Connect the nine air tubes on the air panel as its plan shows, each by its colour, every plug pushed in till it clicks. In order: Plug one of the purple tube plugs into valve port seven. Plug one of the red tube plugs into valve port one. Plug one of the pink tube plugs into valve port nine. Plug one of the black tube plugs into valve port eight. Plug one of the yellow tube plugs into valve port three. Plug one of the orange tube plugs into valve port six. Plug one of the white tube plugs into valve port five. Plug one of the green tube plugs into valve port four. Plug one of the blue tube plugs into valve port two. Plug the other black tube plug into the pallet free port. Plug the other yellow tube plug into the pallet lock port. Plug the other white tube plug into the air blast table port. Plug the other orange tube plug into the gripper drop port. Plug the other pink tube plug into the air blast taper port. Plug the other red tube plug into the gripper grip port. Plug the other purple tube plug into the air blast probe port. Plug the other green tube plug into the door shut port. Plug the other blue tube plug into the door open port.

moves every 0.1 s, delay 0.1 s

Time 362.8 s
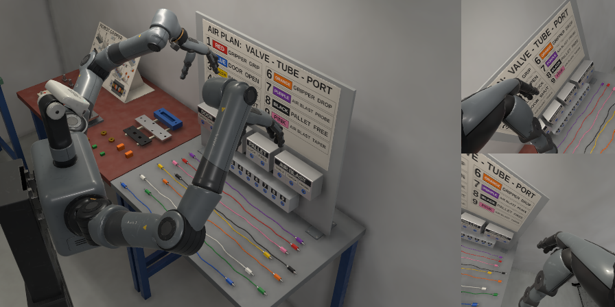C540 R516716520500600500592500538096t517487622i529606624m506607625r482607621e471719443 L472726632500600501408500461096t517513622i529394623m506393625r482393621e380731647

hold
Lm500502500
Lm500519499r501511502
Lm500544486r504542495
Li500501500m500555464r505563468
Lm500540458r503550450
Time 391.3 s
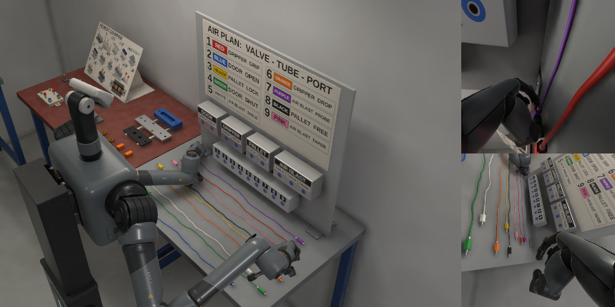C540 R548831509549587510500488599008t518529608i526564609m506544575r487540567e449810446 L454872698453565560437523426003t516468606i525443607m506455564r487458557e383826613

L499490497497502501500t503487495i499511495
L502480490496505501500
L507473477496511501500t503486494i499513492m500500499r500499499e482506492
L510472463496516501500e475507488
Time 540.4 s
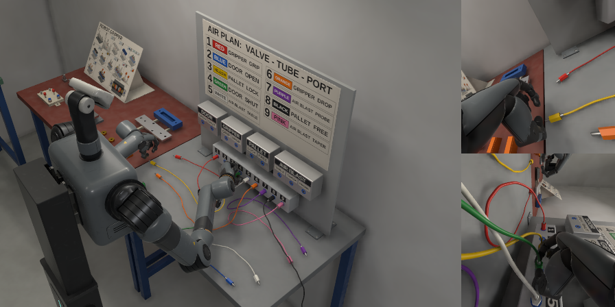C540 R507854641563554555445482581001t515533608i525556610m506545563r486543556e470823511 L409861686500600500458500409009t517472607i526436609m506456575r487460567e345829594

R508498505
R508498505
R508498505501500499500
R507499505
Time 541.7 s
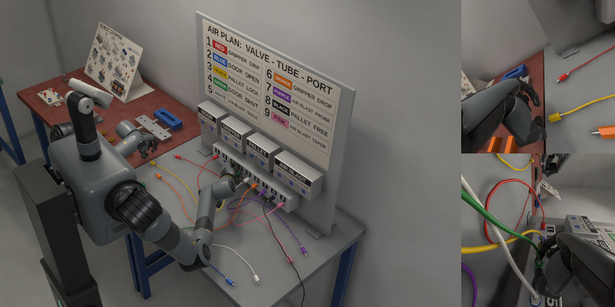C540 R508854641564553556444482581001t516533607i525556609m506545563r486543556e470823511 L409861686500600500458500409009t517472607i526436609m506456575r487460567e345829594

R503500501i500501500
R501500499t500498500i500502500
R499499497t500497500i500503500
R495499494t500494501i501505500m500500501r500500501
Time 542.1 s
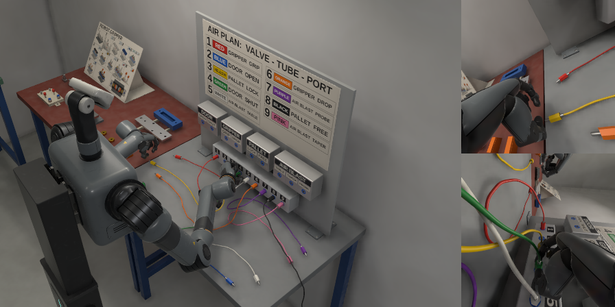C540 R508853641564553556444482581003t516532607i525557609m506545563r486543556e470823511 L409861686500600500458500409009t517472607i526436609m506456575r487460567e345829594

R492499490t501492500i501508499m500499505r500499505
R492499489m500498507
R493499491t501495500i500503500m500499507r500499505
R496500495t501497501m500500506r500499505
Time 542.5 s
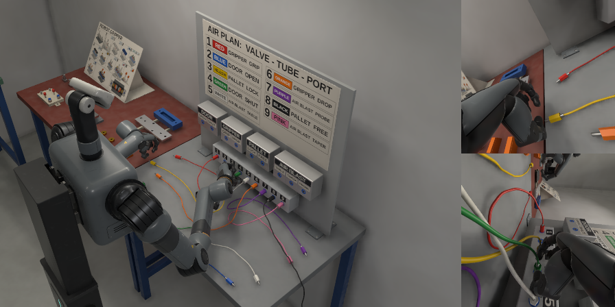C540 R505853638564553556444482581011t517526607i526565609m506543568r487542560e468825507 L409861686500600500458500409009t517472607i526436609m506456575r487460567e345829594

R498500498t501500500i500499500m500501504r500499505
R499500499t501500501i500499500r500499504
Rt501501500m500500501
Rm500500501
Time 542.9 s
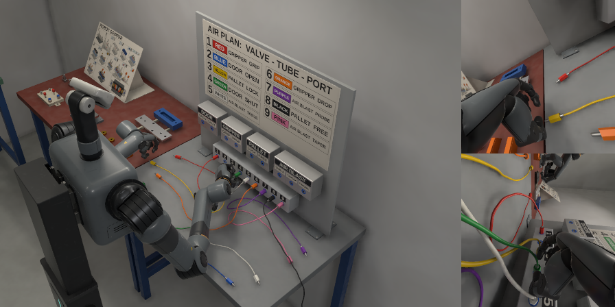C540 R504853637564553556444482581012t517526607i526565609m506544574r487541566e467825506 L409861686500600500458500409009t517472607i526436609m506456575r487460567e345829594

hold
Rt500504500i500495500
hold
Rt500504500i500495500
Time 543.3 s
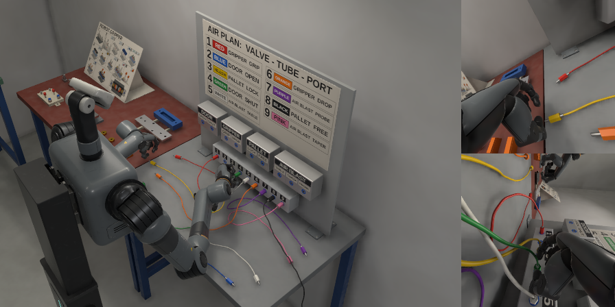C540 R504853637564553556444482581007t518529607i525562609m506544575r487541567e467825506 L409861686500600500458500409009t517472607i526436609m506456575r487460567e345829594

Ri500496500
Rt500502500
Rt500502500i500498500
Rt500503500
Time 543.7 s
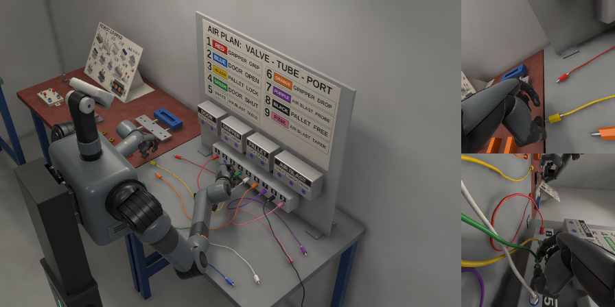C540 R504853637564553556444482581002t518532607i525557609m506544575r487541567e467825506 L409861686500600500458500409009t517472607i526436609m506456575r487460567e345829594

Rt500500499i500498499
Rt500505498i499494497m500500498r500500498
Rt499500500i500499500m500500501r500499500
Rt500504499i500497498m500500499r500500499
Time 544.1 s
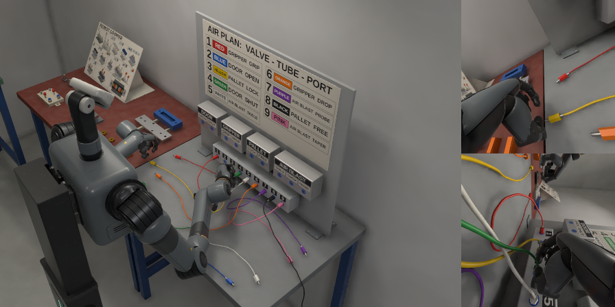C540 R504853637564553556444482581000t518536606i525554608m506544574r487541566e467825506 L409861686500600500458500409009t517472607i526436609m506456575r487460567e345829594

R500500500t500501501i500503501m500500501r500500501
hold
R500500501t500500501
R501500502
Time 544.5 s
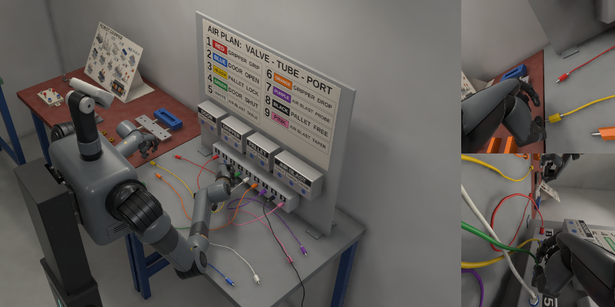C540 R504853637564553556444482581000t517537607i525556609m506544575r487540566e467825506 L409861686500600500458500409009t517472607i526436609m506456575r487460567e345829594

R502500503
R505500504
R508501505
R510501507i500499500
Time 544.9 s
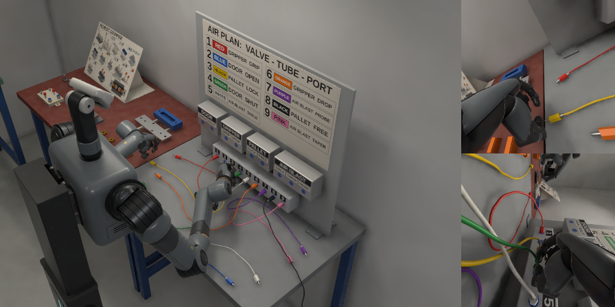C540 R505853638564553556444481581000t518537606i525557609m506544575r487540567e468824508 L409861686500600500458500409009t517472607i526436609m506456575r487460567e345829594

R512501508t499498502
R513502508t499501501i500497499m500500499r500500499
Rt500505499i500494497m500500497r500500497
Rt500509498i499491496
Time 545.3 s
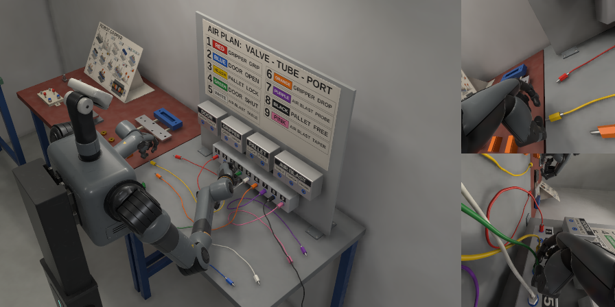C540 R506853639563553557444481581000t518537605i525556607m506544574r487540566e469824509 L408861686501600500458500409009t517472607i526436609m506456575r487460567e345829594

Rt501510497i499490495m500500497r500500497
Rm500500497r500500497
Rt500505499i499495498m500500499r500500499
R508503505t500501500i500499500m500500502r500500502
R506502504t500499500i500501500
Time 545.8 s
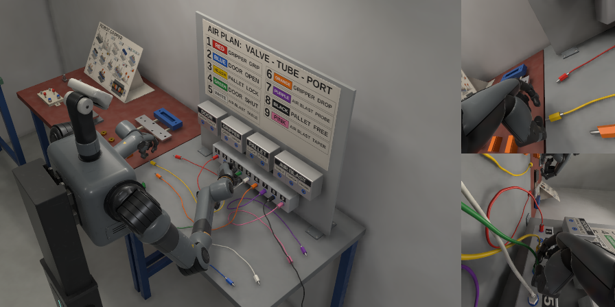C540 R506853639563553557444481580000t518537605i525556607m506544570r487540562e470824509 L408861686501600500458500409009t517472607i526436609m506456575r487460567e345829594

R503500502t500498500i500502500
R499497498498501502500t500497501i500503501
R494491494497501503500t500496501i501504501
R487484489495502506500i501505501
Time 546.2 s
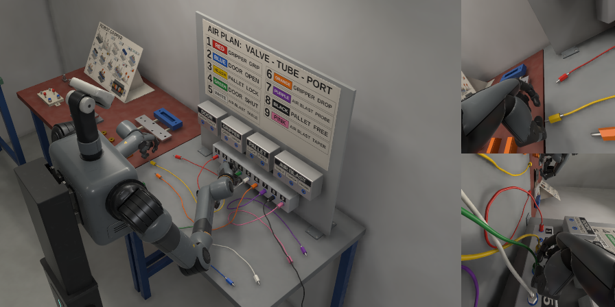C540 R506852638563555555445482581000t518535605i525558607m506544573r487540564e470824508 L409861686500600500458500409009t517472607i526436609m506456575r487460567e345829594

R481478482493505510500t499497502i500505501m500500501r500500501
R481477474491509513500t499497502m500500502r500500502e490506489
R485480467491514514500t499497502i500502501e481510488
R494485460493517514500
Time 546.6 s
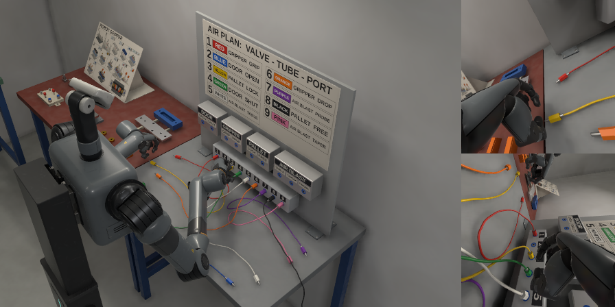C540 R498843629558569543456483588006t518531607i525563608m506544574r487540566e469825503 L409861686500600500458500409009t517472607i526436609m506456575r487460567e345829594

R506490453495520512500
R515494447496522511500t500499500
R519496444497523510500
R521497443498523510500
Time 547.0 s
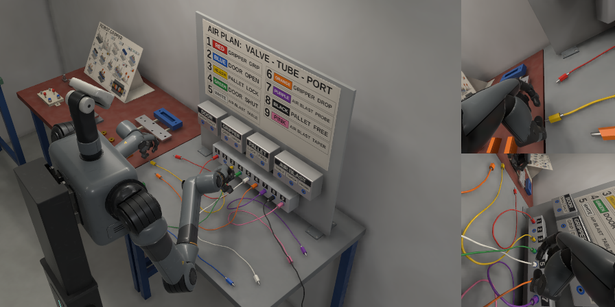C540 R500840607554582521487484598008t517529607i525563609m506544574r487540566e459829495 L409861686500600500458500409009t517472607i526436609m506456575r487460567e345829594

R521498443498523510500
R521498444497522510500
R520498444497522509500e479502486
R517501444497522508500
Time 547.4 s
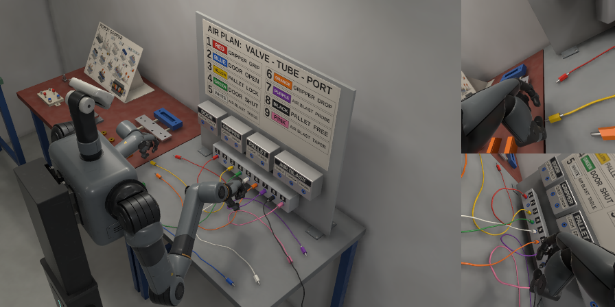C540 R508838583545589502521487597008t517529607i525563609m506544574r487540566e450830485 L409861686500600500458500409009t517472607i526436609m506456575r487460567e345829594

R511507445498522506500
R503512447498521504500
R496518448498520501500
R492522448499519499500
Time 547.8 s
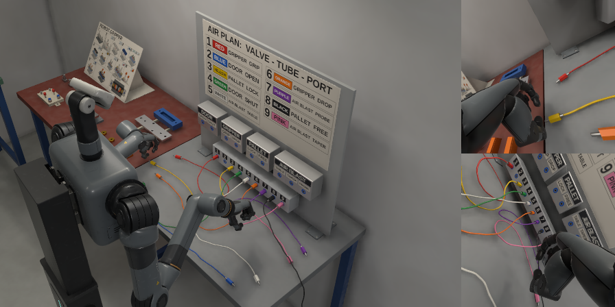C540 R511842559536593488551491586008t517529607i525563609m506544574r487540566e438830477 L409861686500600500458500409009t517472607i526436609m506456575r487460567e345829594

R490524447499519499500
R490523447498519499500
R490523448498519499500
R490522452499518499500
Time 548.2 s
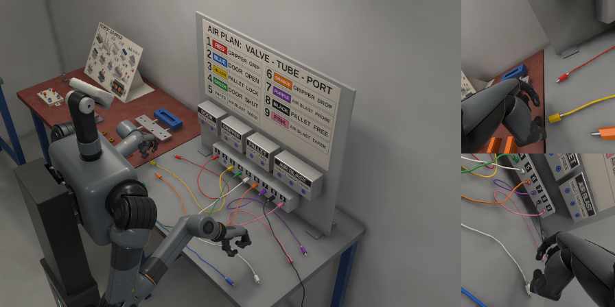C540 R507852536532592477573491568008t517529607i525563609m506544574r487540566e418824467 L409861686500600500458500409009t517472607i526436609m506456575r487460567e345829594

R491520456499516499500e471481486
R493516466499512499500e485484484
R496511478499508500500e491490491
R498506487499505500500
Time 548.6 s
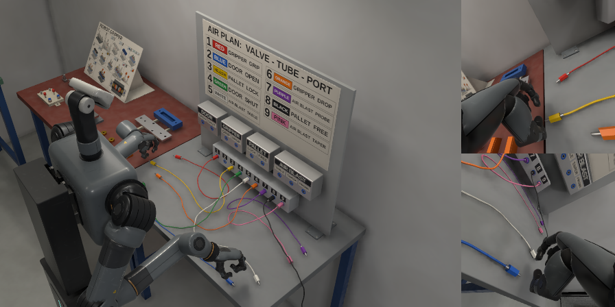C540 R503859519528591471585491551008t517529607i525563609m506544574r487540566e404816461 L409861686500600500458500409009t517472607i526436609m506456575r487460567e345829594

hold
hold
hold
hold
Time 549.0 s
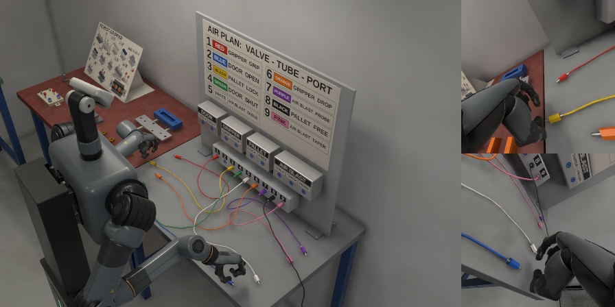C540 R502860517527591469587491549008t517529607i525563609m506544574r487540566e403815460 L409861686500600500458500409009t517472607i526436609m506456575r487460567e345829594

R500502501503500502500t500496500i500504500
R498505503506499505500
R496509505511499510500
R496512506515499514500
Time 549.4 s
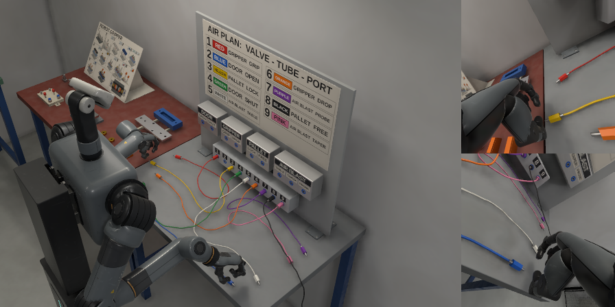C540 R501863518519596478587493549014t517525607i526567609m506544574r487540566e403815459 L409861686500600500458500409009t517472607i526436609m506456575r487460567e345829594

R496513507516499514500
R496514506515499513500
R497514504510499509500
R498513502505500505500
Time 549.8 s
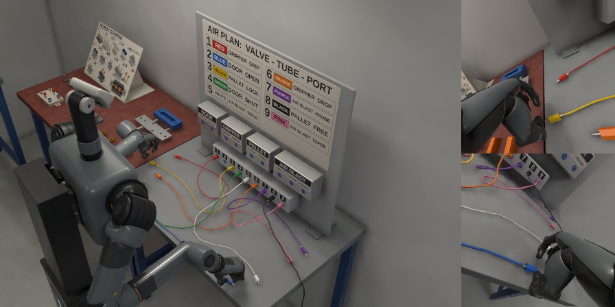C540 R499869522502600498587500550014t517525607i526567609m506544574r487540566e407814456 L409861686500600500458500409009t517472607i526436609m506456575r487460567e345829594

R499512501
R499512501501500500500
R500509500
R500506500
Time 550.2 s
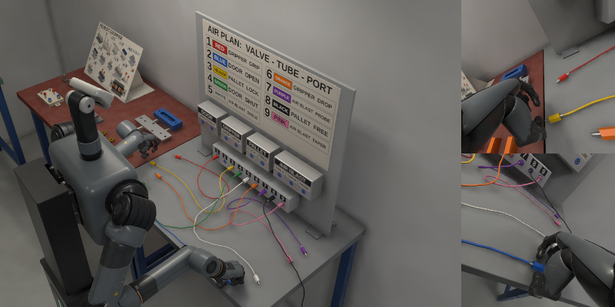C540 R498873522500600500587500549014t517525607i526567609m506544574r487540566e407815456 L409861686500600500458500409009t517472607i526436609m506456575r487460567e345829594

R500503500
Rt500500501
Ri500500501
hold
Rt500502501i500498501
Rt500505500i500495500
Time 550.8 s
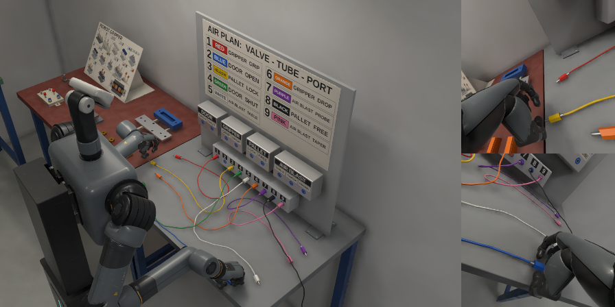C540 R499874522500600500587499549014t517525607i526567609m506544574r487540566e407815456 L409861686500600500458500409009t517472607i526436609m506456575r487460567e345829594

hold
Ri499495500
Ri500496501
Ri500496501
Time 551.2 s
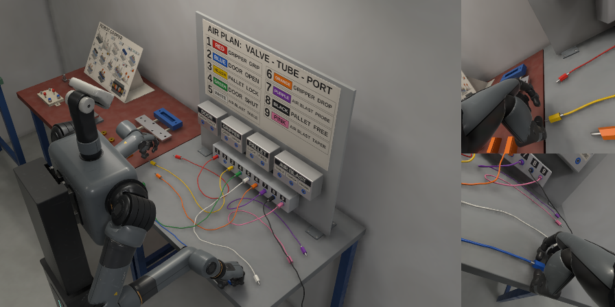C540 R499874522500600500587499549006t517530607i525561608m506544574r487540566e407815456 L409861686500600500458500409009t517472607i526436609m506456575r487460567e345829594

Rt500502501i500496501
Rt500499500i500499500
Rt501501499i500498498m500500499r500500499
Rt501503499i500497498m500500497r500500497
hold
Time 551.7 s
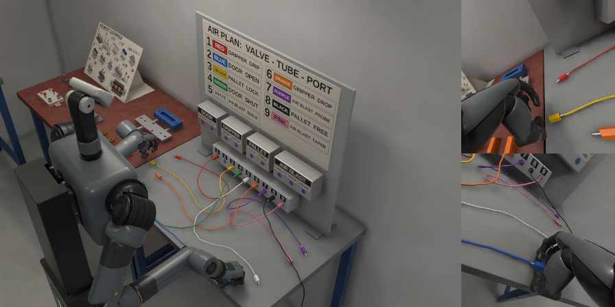C540 R499874522500600501587499549005t517530607i525559608m506544574r487540566e407815457 L409861686500600500458500409009t517472607i526436609m506456575r487460567e345829594

R499502499499500500500t500504499m500500497r500500497
R500502499498500498500i499496499m500500497r500500497
R499502500493500493500m500500497
R499502500487501488500t501503500m500500497r500500497e484503517
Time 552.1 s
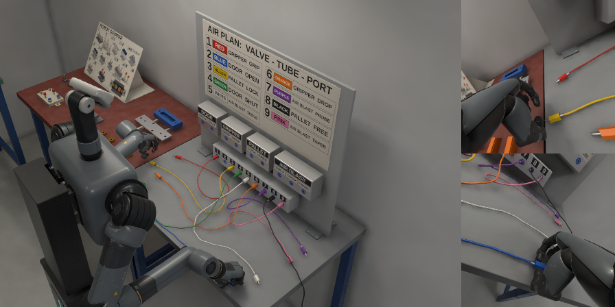C540 R499874522502600499587499549004t517531606i525558608m506544570r487541562e407815457 L409861686500600500458500409009t517472607i526436609m506456575r487460567e345829594

R498502500483501484500e487502514
R498502501481501482500m500500497r500501497e494501506
R498503501481501482500e502501500
R498504501481500482500t501504499m500500497r500501498e509503497
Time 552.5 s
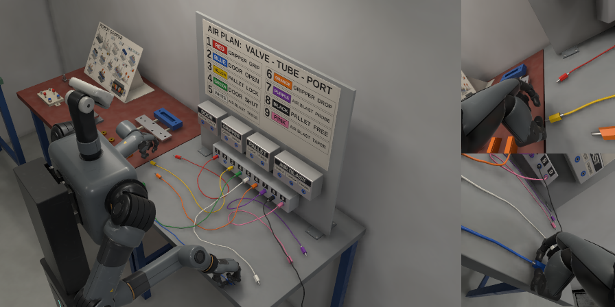C540 R499873522526593474586489549003t517531606i525557608m506544566r487541558e403816462 L409861686500600500458500409009t517472607i526436609m506456575r487460567e345829594

R499504500481500481500e508505500
R499505500482500481500e506506505
R499505500486500485500e506506505
R500505499490500490500
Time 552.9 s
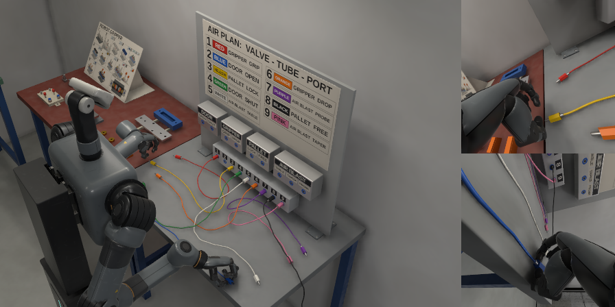C540 R499872521547575454583480553002t517532606i525557607m506544564r487542557e405817463 L409861686500600500458500409009t517472607i526436609m506456575r487460567e345829594

R501505499494500495500
hold
hold
R501502498500500501500t502506499i500496500m500501500r500501500
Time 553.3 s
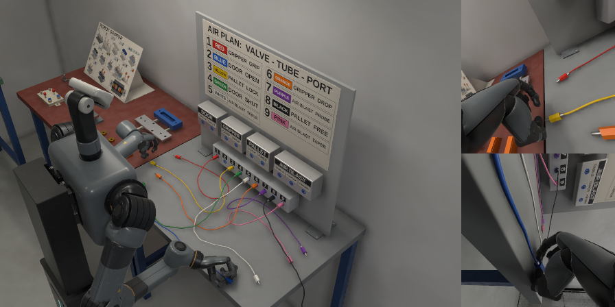C540 R499872521554565447581477555002t516531606i525557607m506544564r487542557e406819464 L409861686500600500458500409009t517472607i526436609m506456575r487460567e345829594

R501497499499500502500t502510497i499492498m500501501r500501501
R501489503499499503500t503513495i499489495r500501500
R501481510499498503500t502511495i499490494m500500499
R499476524499494503500t503512495i499489494m500500499e512505501
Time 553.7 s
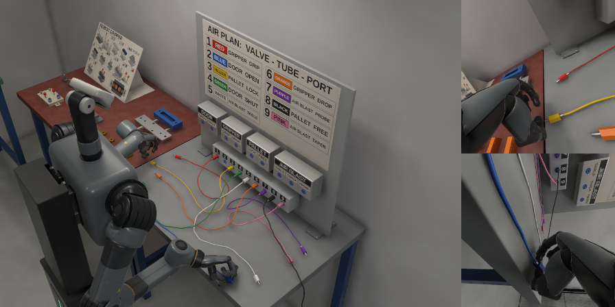C540 R500870522553567447581480555002t516533607i525557609m506545565r486543557e405819464 L409861686500600500458500409009t517472607i526436609m506456575r487460567e345829594

R498475537500491503500t503513495i499488494e519509504
R499478547500489502500i499488493e516513514
R499480554500487501500t504513494i499487492e523516518
R498480558500486500500e531516518
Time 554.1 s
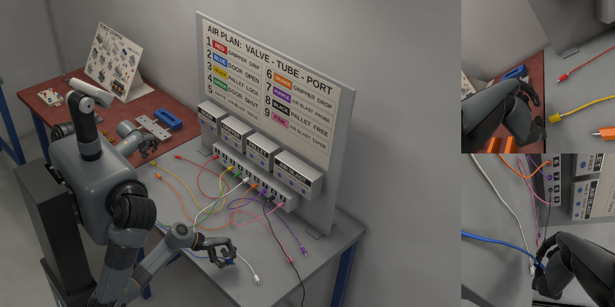C540 R499860536556569453575484565001t516533607i525557609m506545564r486543557e411822467 L409861686500600500458500409009t517472607i526436609m506456575r487460567e345829594

R497480559501486500500t504513494e531515523
R497480560501485501500e536514524
R496481560501484501500e538512526
R494484559501482501500e541509524
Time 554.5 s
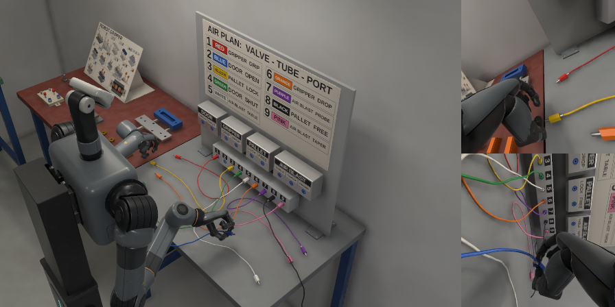C540 R498852563564569466559484579001t516533607i525556609m506545564r486543557e425829477 L409861686500600500458500409009t517472607i526436609m506456575r487460567e345829594

R490487559501479502500e536506524
R487490558500477502500
R484493558500475502500
R482494559501473502500e530498524
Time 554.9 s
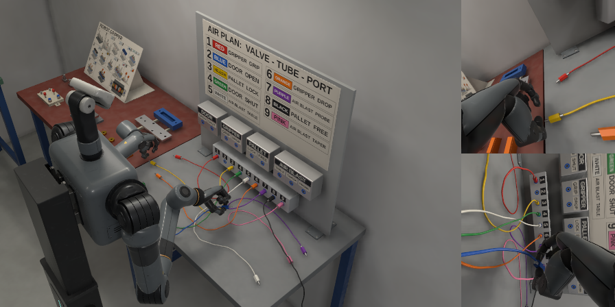C540 R495846589570570486534485593001t516533607i525556609m506545564r486543557e440832488 L409861686500600500458500409009t517472607i526436609m506456575r487460567e345829594

R482495559501473503500e540494524
R484496558500473503500e543490527
R484496558500473503500e539488531 L501500500
R483496558501473503500
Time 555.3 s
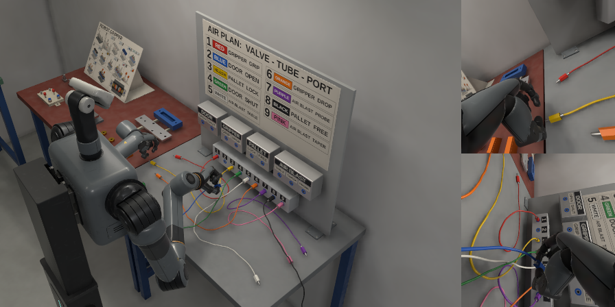C540 R487844619567572516491487599001t516533607i525556609m506545564r486543557e459828504 L409861686500600500458500409009t517472607i526436609m506456575r487460567e345829594

R484496557501474503500
R489500550500478503500
R494505542500482503500
R502513532501488503500e523480522
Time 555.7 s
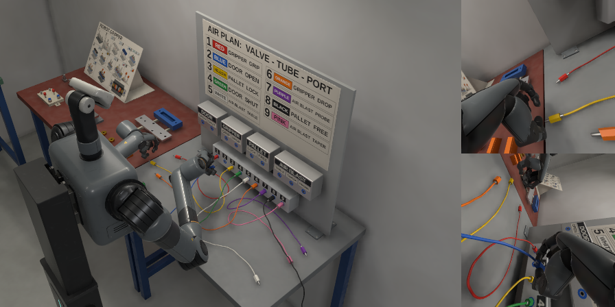C540 R481844641557574535461487591001t515533607i525556609m506545564r486543557e469822516 L409861686500600500458500409009t517472607i526436609m506456575r487460567e345829594

R508519523501494502500e517484516
R512521515501497501500
R511520510
R508515506
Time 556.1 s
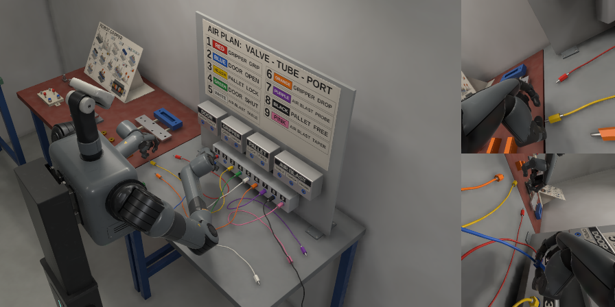C540 R484851652551575542451486586001t515533607i525556609m506545564r486543557e475816525 L409861686500600500458500409009t517472607i526436609m506456575r487460567e345829594

R504508504
R502504502
hold
Rt505513494i499486491
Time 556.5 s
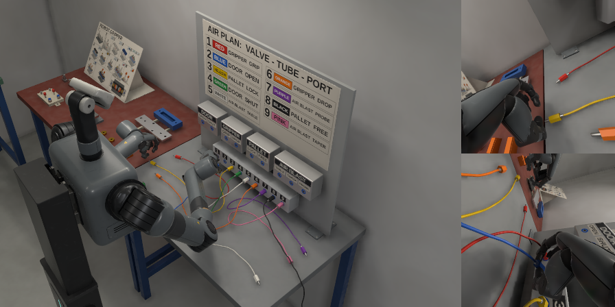C540 R486855654550575542450485586001t515533607i525556609m506545564r486543557e474815527 L409861686500600500458500409009t517472607i526436609m506456575r487460567e345829594

hold
R501500500
R505500502499502501500
R509500506497503502500t505512495i499487492
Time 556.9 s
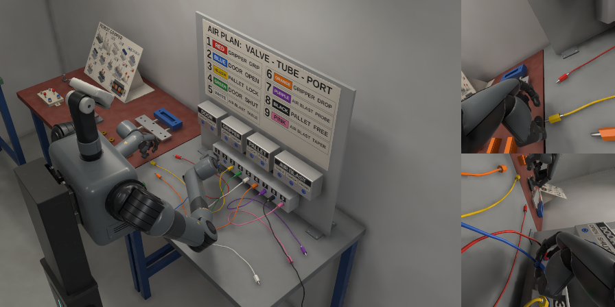C540 R486855654550575542450485586001t516533607i525556609m506545564r486543557e474815527 L409861686500600500458500409009t517472607i526436609m506456575r487460567e345829594

R509500507497503502500
R508500507
R506499505500501500500
R505498503502500499500
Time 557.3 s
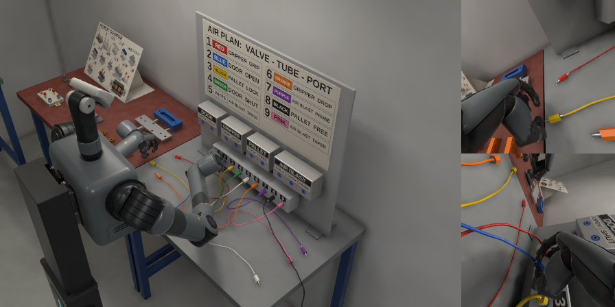C540 R490856657550578538454487588001t517533607i525556609m506545564r486543557e475813531 L409861686500600500458500409009t517472607i526436609m506456575r487460567e345829594

R503497501504499496500
R502497500505498493500t504511495i499488492
R502497500509497489500
R503497500512497487500
